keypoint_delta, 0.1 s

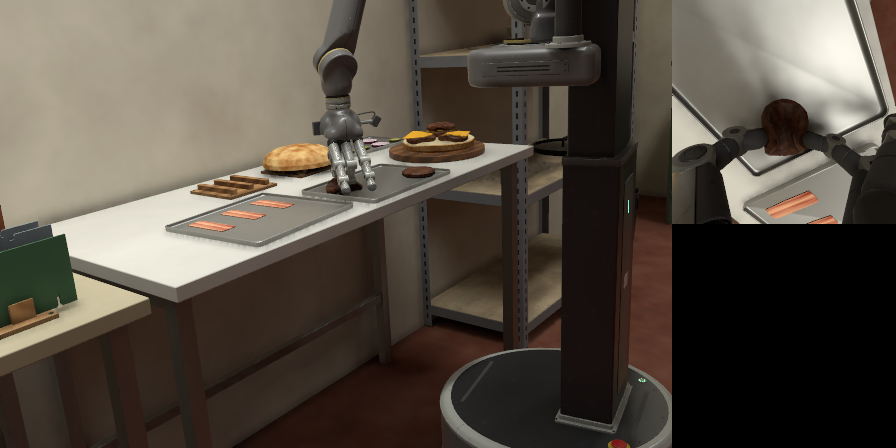R -10 374 1658, 0 100 0, 26 0 -96, 43, tips 0 -32 158, 30 125 157, 0 34 160, -30 124 157. Base. Camera 1252, -2 28 96, 100 8 0

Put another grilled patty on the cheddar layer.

R500501500505499483495499516t500503499i500500501m500498499r500500500 B500500500
